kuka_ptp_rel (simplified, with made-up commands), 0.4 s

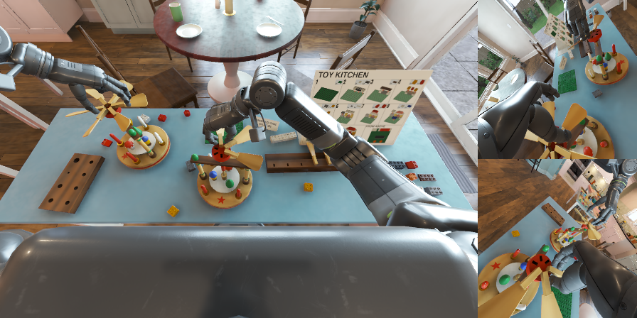R joints 49 17 -52 114 65 -84 -13, 347 56 279, 6 4 -100, 4 100 4, 18, tips 14 30 125, 24 63 125, 6 64 126, -10 40 64, -22 40 56. L joints 60 74 -50 92 111 -77 -51, 432 381 332, 1 0 -100, -43 90 0, 74, tips 15 -2 125, 24 -92 126, 6 -92 126, -10 -40 66, -21 -39 60. Torso joints 373. Base. Head 0 62. Camera 57 3 706, 47 0 -88, 0 -100 0

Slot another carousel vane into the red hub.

R: PTP_REL {A1 -3.02, A2 0.53, A3 -1.08, A4 8.85, A5 -17.04, A6 -4.93, A7 24.29}
R: GRIP(18.4)
R: SET_ring({ring_x 0.1, ring_y 0.4, ring_z 2.5})
R: SET_little({little_x 1.2, little_y -0.3, little_z 3.7})
L: GRIP(74.7)
